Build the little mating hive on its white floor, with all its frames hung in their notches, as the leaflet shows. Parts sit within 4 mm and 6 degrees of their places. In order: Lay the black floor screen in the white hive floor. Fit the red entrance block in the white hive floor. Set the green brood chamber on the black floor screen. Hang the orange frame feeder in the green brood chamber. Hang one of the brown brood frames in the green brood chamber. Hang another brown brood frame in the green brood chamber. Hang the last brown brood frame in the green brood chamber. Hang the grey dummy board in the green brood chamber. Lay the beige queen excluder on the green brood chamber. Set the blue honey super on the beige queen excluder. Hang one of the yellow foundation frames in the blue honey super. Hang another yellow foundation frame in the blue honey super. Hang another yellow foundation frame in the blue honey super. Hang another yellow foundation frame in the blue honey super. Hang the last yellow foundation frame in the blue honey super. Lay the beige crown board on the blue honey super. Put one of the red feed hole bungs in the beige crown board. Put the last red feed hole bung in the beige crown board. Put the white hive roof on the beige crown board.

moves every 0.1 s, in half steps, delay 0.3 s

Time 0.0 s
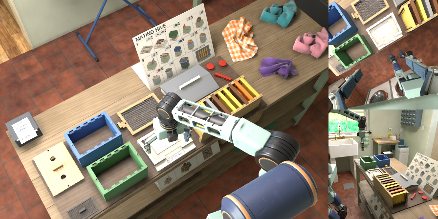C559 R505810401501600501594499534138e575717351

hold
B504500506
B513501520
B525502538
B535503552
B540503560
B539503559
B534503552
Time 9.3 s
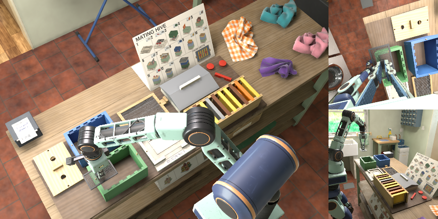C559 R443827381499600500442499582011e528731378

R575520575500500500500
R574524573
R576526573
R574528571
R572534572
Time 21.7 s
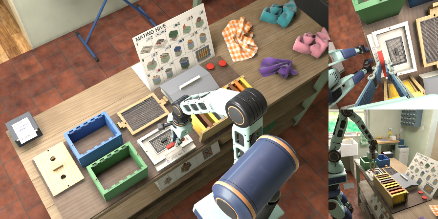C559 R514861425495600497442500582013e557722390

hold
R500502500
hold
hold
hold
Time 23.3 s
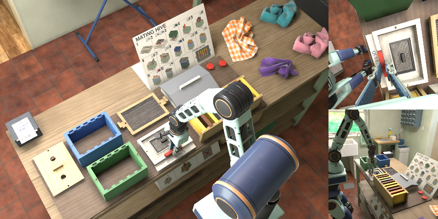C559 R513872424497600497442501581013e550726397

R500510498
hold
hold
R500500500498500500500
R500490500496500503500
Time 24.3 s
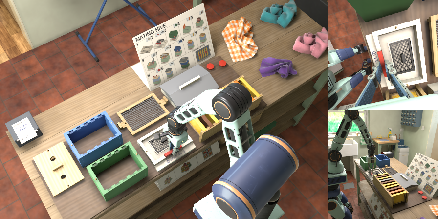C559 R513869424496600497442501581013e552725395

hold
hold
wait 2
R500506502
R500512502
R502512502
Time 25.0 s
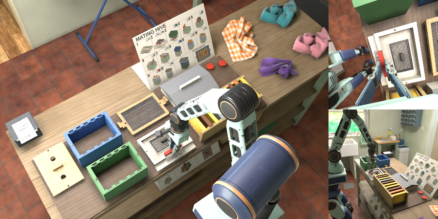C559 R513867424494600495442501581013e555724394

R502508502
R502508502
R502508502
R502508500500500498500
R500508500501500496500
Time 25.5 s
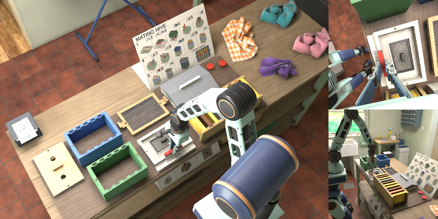C559 R514869424494600495442501581013e554725397

R500510500503500495500
R500508500505500495500
R500510498505500495500
R500510498503500495500
R500510500
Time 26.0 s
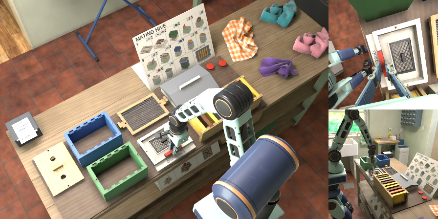C559 R513871424497600496442501581013e551726397

R498508500
hold
hold
R500500500
hold
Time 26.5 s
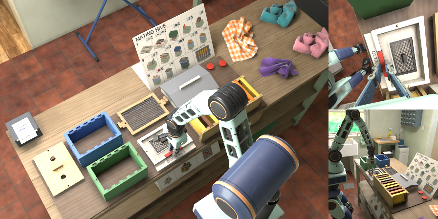C559 R513874424500600499442501582013e548727397

R500500500500500500512
hold
hold
hold
hold
hold
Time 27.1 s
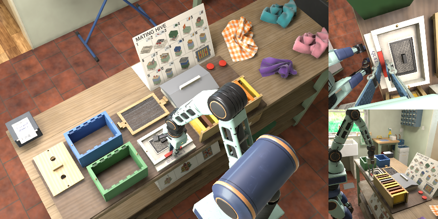C559 R513874424500600499442501582025e548727397

R500488500
R500476500
R500468500500502500500
R500466498500508500500
R500454500500516500500
R500442498500524500506
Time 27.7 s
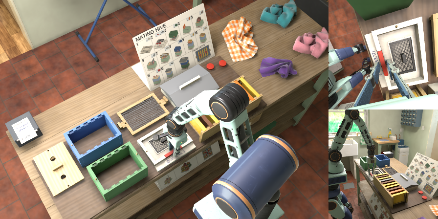C559 R513871424500600499442501582026e549726395

R498430498500532500500
R495426497498536500500
R493424497498536500500
R491426497498536500500
R491432497498538498500
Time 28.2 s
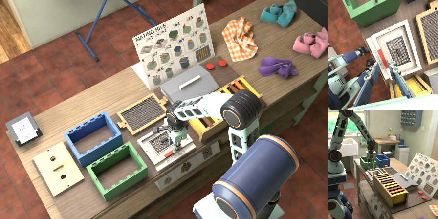C559 R513857424499600500457500590032e557721385

R490436498498538498500
R485442496500536500500
R483446495500536500500
R481450495498536500500
R479456495498536500500
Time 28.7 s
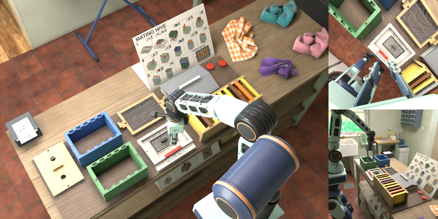C559 R511838423499600499491501600032e564717374

R474464492500536498500
R470470490500536498500
R464482489500536500500
R458494488500536500500
R449512484500536500500
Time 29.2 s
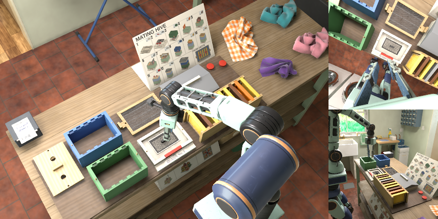C559 R504824421499600500529501596032e566716370

R440526481498536500500
R434538480498536500500
R432546480500536502500
R430556481502536502500
R434560480500534502500
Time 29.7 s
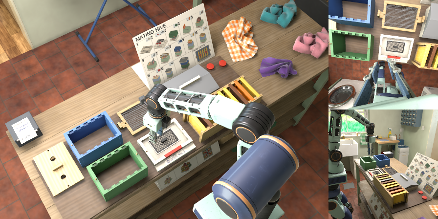C559 R493825417499600500557501582032e561718374

R449558486500528502500
R468552491500518502500e457518509
R485536496500508502500
R496522499
R502510502
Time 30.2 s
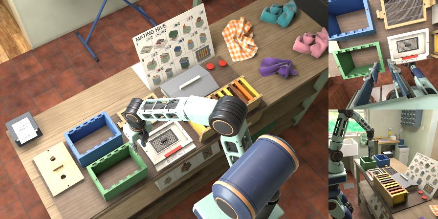C559 R475841412499600500580501559032e543724383

hold
R500500500
hold
hold
R500510498
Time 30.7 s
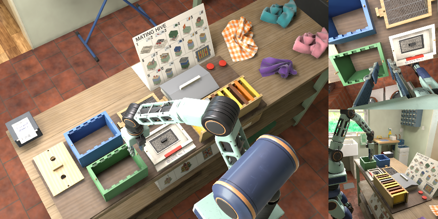C559 R474846412499600500582501558032e541725383

R500524498498500498500
R500540498
R498552500
R500556500
R500552500
R500538500
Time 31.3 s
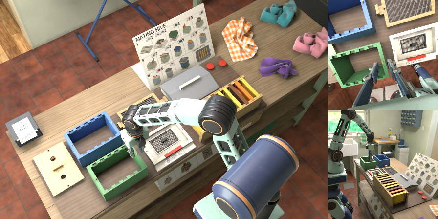C559 R473850412499600499582501558032e539726385

R500526500
R500514500
R500510500
hold
hold
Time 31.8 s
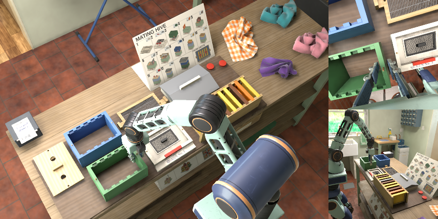C559 R473862411499600499582501558032e533731388

R500498500500500500468
hold
hold
hold
hold
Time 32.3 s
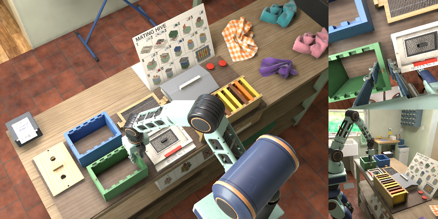C559 R473864411499600499582501558029e532731388

hold
hold
hold
R500488500
R500474502
R507452505
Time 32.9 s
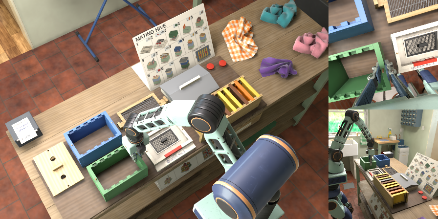C559 R473864411499600499582501558013e532731388

R518438511
R539436532
R563446551
R576462561
R581472566498500502500
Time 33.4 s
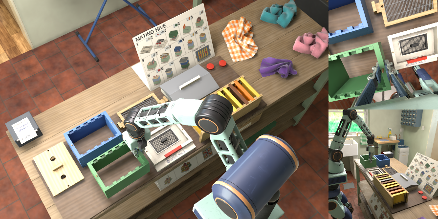C559 R478852415500600500581500558014e540726385

R583482568
R583488568
R583492568
R583494568
R583500566
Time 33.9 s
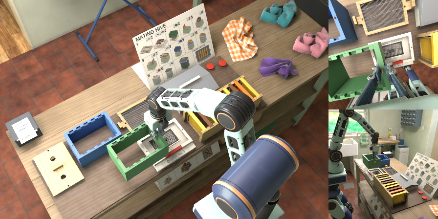C559 R498845431500600499581501558014e551722385

R579506563498502502500
R563518551
R544526536
R521524517
R507516503
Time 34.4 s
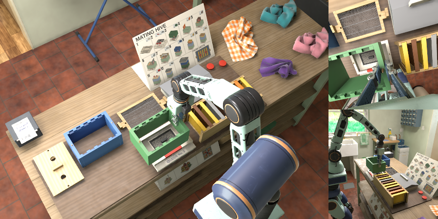C559 R521847450499600498581502558014e558722391

R500506500
R498500498
hold
R500496498497500505500
R500496500
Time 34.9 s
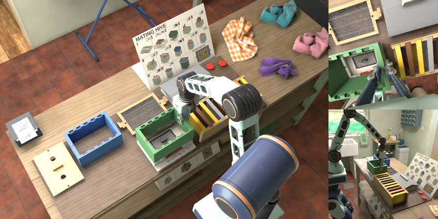C559 R524851452500600499582501558014e557723394

hold
hold
hold
hold
hold
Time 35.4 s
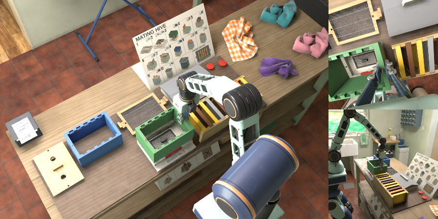C559 R524851452499600498582502558014e558723394

R502498498
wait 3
R502500500
R504506499
R504516499
R502520500
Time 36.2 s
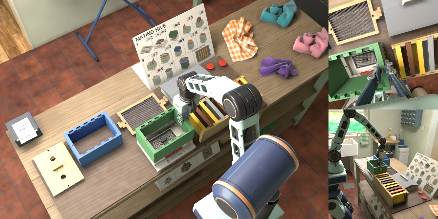C559 R524851452499600498582502558014e558723394

R502516498
R502510498
hold
hold
R500502498500500500514
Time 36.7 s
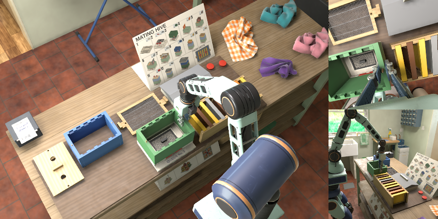C559 R525856452498600498582502558014e557724396

R500500498
hold
hold
hold
R500486500
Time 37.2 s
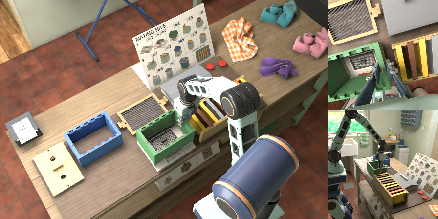C559 R525856451499600498582502558028e557724396

R500470500
R500446500
R502428500
R505424503
R514436510
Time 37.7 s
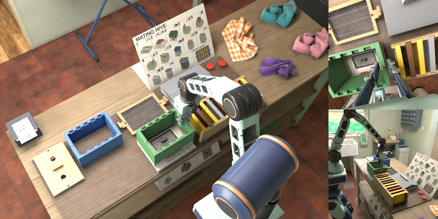C559 R525849451498600498582502558028e559722393

R539452526
R565468542500500500496
R583484554
R590496559
R592504560
